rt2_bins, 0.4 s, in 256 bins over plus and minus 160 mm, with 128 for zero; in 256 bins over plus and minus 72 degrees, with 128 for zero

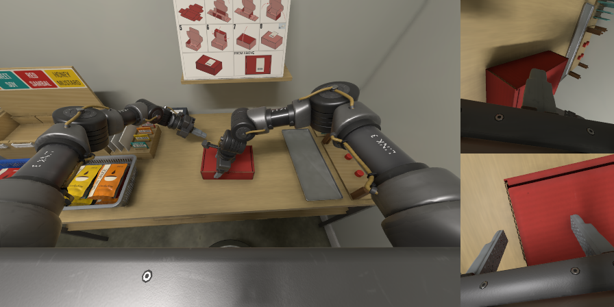R 487 58 937, 11 34 -93, 99 -1 12, 89. L 653 132 960, -3 -82 -57, -1 -57 82, 0. Base. Head 0 54. Camera 123 -1 1533, 59 0 -81, 0 -100 0

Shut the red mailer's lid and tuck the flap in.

0 128 128 130 128 128 128 47 157 180 146 132 131 193 162 128 128 128 128 128
